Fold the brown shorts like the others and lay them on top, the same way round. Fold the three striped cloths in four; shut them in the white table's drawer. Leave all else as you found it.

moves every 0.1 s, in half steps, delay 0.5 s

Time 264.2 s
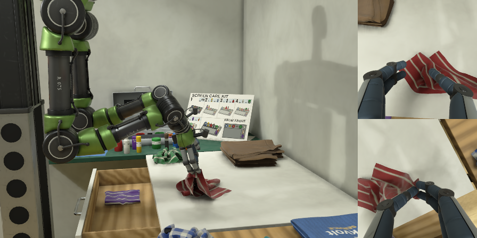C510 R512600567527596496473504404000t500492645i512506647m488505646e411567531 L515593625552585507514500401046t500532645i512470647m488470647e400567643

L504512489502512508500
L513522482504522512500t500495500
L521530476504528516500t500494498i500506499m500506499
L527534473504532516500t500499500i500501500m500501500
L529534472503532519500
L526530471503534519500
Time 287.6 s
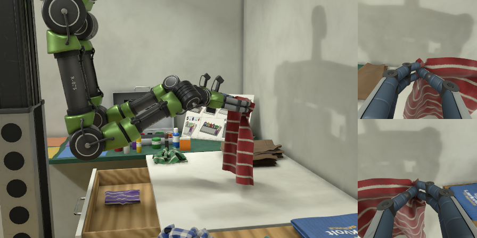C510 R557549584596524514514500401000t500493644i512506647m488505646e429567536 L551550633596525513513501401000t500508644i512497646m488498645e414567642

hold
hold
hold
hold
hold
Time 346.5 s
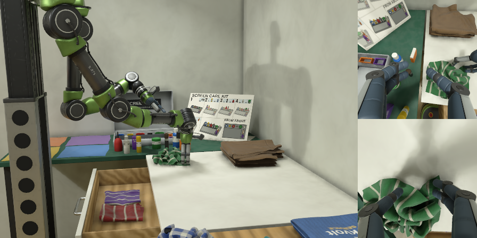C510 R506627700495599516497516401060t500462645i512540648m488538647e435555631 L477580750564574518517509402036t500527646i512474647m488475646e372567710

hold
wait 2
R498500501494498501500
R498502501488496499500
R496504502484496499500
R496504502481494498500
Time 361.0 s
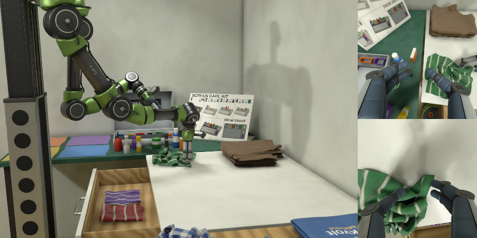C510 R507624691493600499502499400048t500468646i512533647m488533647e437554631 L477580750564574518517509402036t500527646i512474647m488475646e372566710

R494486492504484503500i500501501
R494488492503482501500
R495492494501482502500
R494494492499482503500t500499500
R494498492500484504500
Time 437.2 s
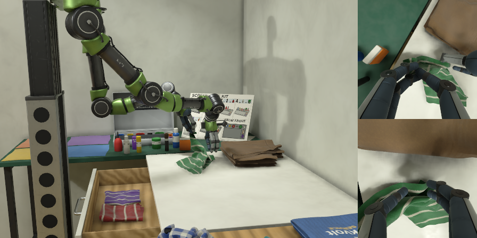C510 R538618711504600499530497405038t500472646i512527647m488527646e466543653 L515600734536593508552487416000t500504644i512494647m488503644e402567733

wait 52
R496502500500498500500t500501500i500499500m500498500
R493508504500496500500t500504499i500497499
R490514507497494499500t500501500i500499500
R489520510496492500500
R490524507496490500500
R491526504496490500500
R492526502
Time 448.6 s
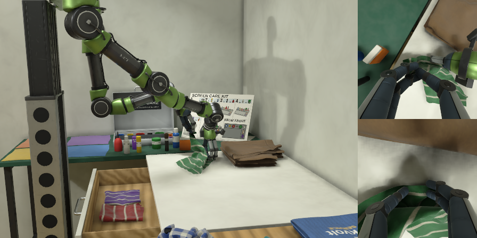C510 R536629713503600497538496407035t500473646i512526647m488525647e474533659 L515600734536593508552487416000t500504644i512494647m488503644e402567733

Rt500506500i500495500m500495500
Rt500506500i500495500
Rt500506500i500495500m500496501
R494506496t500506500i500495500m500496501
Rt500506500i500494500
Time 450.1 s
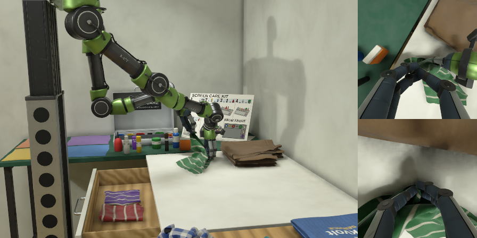C510 R536629713504600497538496407002t500491646i512505648m488515646e473534659 L515600734536593508552487416000t500504644i512494647m488503644e402567733

Rt500525483i500475485m500482492
R496504496
hold
hold
hold
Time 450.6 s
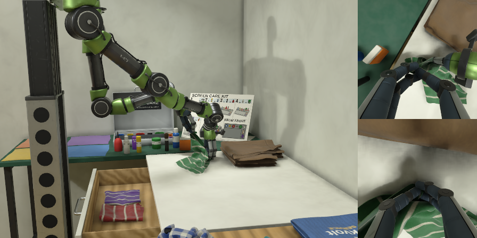C510 R536629713504600497538496407000t500498642i512505646m488510643e473534659 L515600734536593508552487416000t500504644i512494647m488503644e402567733

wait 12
R496498493502502499500 L500496500
R495486489504504496500 L498494501
R493472481506506490500 L498490501
R490458476507506487500 L496486502502502499500
R490450471508506485500 L496484502503504496500
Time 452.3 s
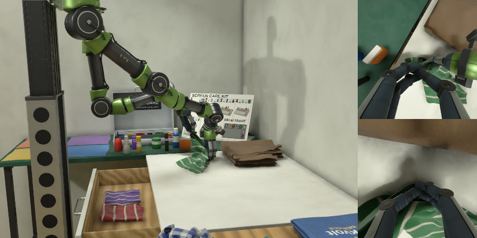C510 R536629713504600497538496407000t500498642i512505646m488510643e473534659 L515600734536593508552487416000t500504644i512494647m488503644e402567733

R489448470507506483500 L499484503503506496500
R491452469504506482500 L502484504503506496500
R491452469503506483500 L504484503503508496500
R491452469503506483500 L506484504504508496500
R491452469503504483500 L506484504504508496500
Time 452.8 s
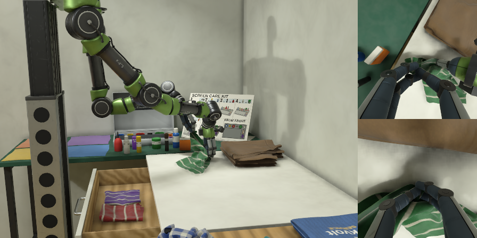C510 R535625710509600500535497406000t500498642i512505646m488509643e465544653 L515598735536593508551487415000t500504644i512494647m488503644e402567733

R489452470504504482500 L508482503504508496500
R491450473504504480500 L505482502504508496500
R490450476504504480500 L507480501504508494500
R492450479504504480500 L505480502504508491500
R493450481505502479500 L505478502506506490500
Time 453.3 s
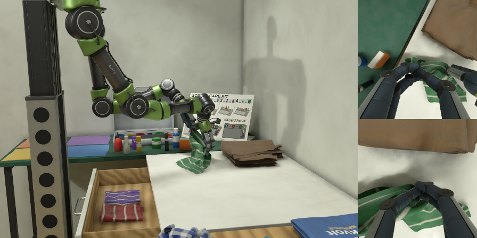C510 R534615704521598503530497405000t500498642i512504646m488510644e453555645 L516595736540591508547488412000t500504644i512494647m488503644e403567733

R494450483507502479500 L504480500509506487500
R493452486507500479500 L504478498509506487500
R493452486507500479500i500476486 L504478498510506484500
R494452487507498479500 L504478498509506487500
R494454487507500479500 L504480498509504487500
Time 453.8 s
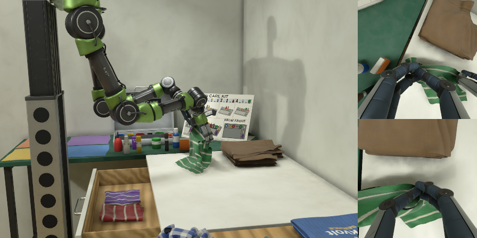C510 R533604699534594505527495404000t500498642i512504646m488510644e443560639 L518591736544589509541489410000t500504644i512494647m488503644e404567733

R495452489507500479500 L504478498508504485500
R495454489507500479500 L504476498510506484500
R493452490507498479500 L504474498510506484500
R494454492507498479500 L504474498511506486500
R495460494506500481500 L504478498507504487500
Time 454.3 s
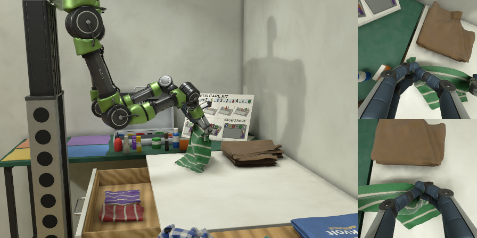C510 R532594696548587510527496404000t500499642i512504646m488510644e435563635 L519587736553584512536491407000t500504644i512494647m488503644e402567733

R496468496504500485500t500524484 L502484499506504490500
R497480499
L500494500
R498496501502500499500
R497498499
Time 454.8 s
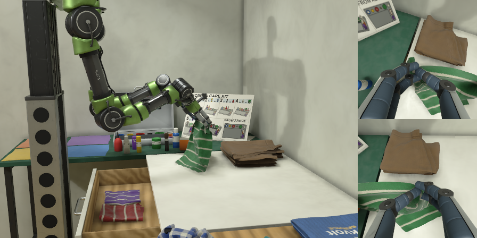C510 R531584694561578515527497404000t500499642i512504646m488510644e429565632 L521582736562577516532493405000t500504644i512494646m488503644e399567733

hold
hold
hold
hold
R500490496500502496500 L500490496502500495500
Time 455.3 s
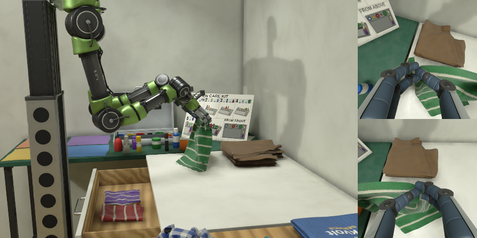C510 R531581694565575516527498404000t500499642i512504646m488510644e427565631 L521580736565575516530494405000t500504644i512494646m488503644e399567732

R501480488502502490500 L502480490504502489500
R502466481503504483500 L504466482505504484500
R504454476505504479500 L507458479508506480500
R504450473506506477500 L508452476509508478500
R504448473508506476500 L510452475508508476500
R504448473507506474500 L510452475508508476500
R504450471507506474500 L512452474508508476500
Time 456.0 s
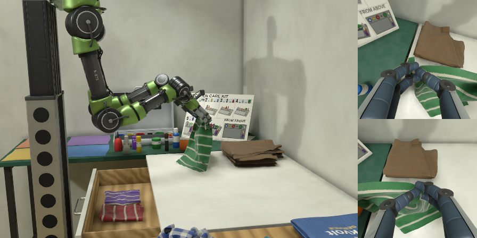C510 R532580694566573516526498403000t500499642i512504646m488510644e426566630 L522579736566573517530494405000t500504644i512494646m488503644e398567732

R505450470505506475500 L511450472508508476500
R505450470505506475500 L511450472508506476500
R505450470505504475500 L511450472507506474500
R505450470505504475500 L512450474507506474500
R505452470505504475500 L512450474507506474500
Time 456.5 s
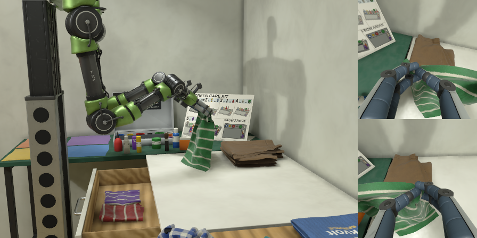C510 R533571689576563516523498403000t500499642i512504646m488510644e421566627 L524571732576562517525495403000t500504644i512495646m488503644e396567732

R507452470505506475500 L512452474507506474500
R507452470504506473500 L513452471507504474500
R505454470505506475500 L513454473507504474500
R505460475504504478500 L510458475507504479500i500525486
R503466479504504482500 L508466480504504482500
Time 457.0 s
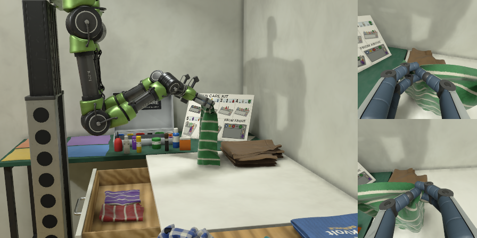C510 R535559683587546516519499402000t500499642i512504646m488510644e416567625 L527559726588546516519497402000t500504644i512495646m488503644e395567732

R502478486503502487500
L502488495
hold
hold
hold
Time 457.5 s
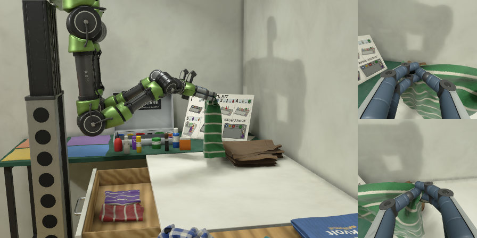C510 R537550677595529514515500401000t500499642i512503646m488510644e412567623 L530549720595529515515499401000t500504644i512495646m488503644e395567732

L497500499502500499500
hold
R498500501
hold
hold
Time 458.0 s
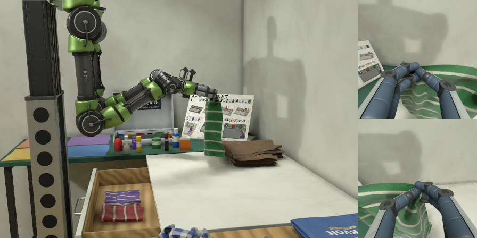C510 R537547675596524514514500401000t500499642i512503646m488510644e411567623 L531547718596524514514500401000t500504644i512495646m488503644e396567732

R498498501
hold
hold
hold
hold
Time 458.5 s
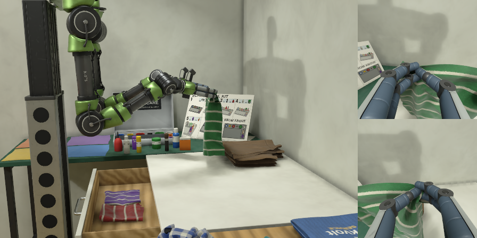C510 R537547675596524514514500401000t500499642i512503646m488510644e411567623 L531547718596524514514500401000t500504644i512495646m488503644e396567732

B499498500
B493490500
B483477500
B475466500
B473463500
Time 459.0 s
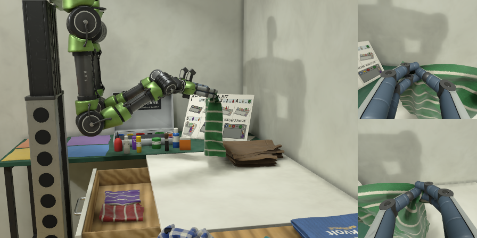C510 R537547675596524514514500401000t500499642i512503646m488510644e412567623 L531547718596524514514500401000t500504644i512495646m488503644e396567732

B476468500
B485479500
B495491500
B500493500
B501484500
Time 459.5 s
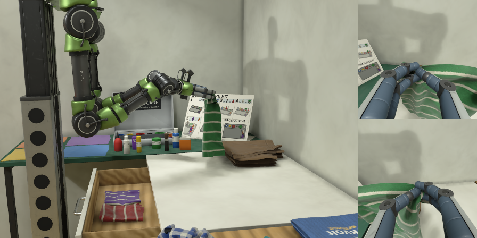C510 R535547671596524513514499401000t500499642i512503646m488510644e406567614 L529548714596524514514499401000t500504644i512495646m488503644e391567723

B500472501
B498460500
B496451500
B496443500
L498498501 B496439501
